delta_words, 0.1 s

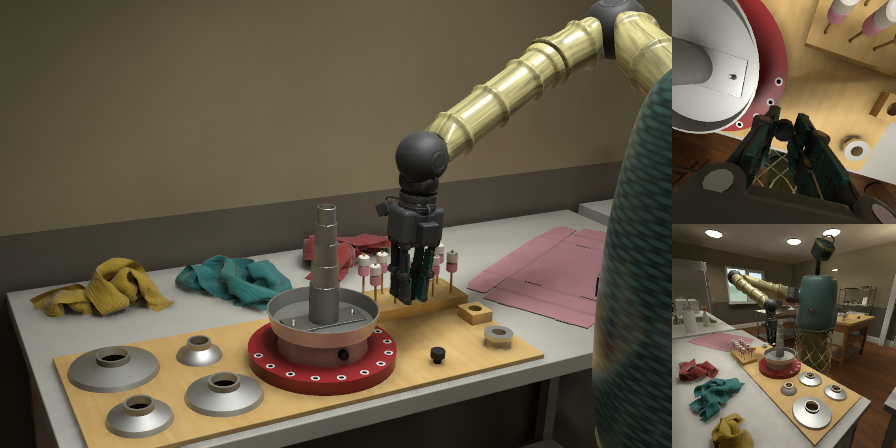R 143 583 1354, -4 100 -3, 89 5 45, 22. Base. Camera 715, 1 33 94, 100 -3 0

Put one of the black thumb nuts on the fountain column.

R left 47 up 21 away 3 cw 1 tipleft 1 close 5 B500500500
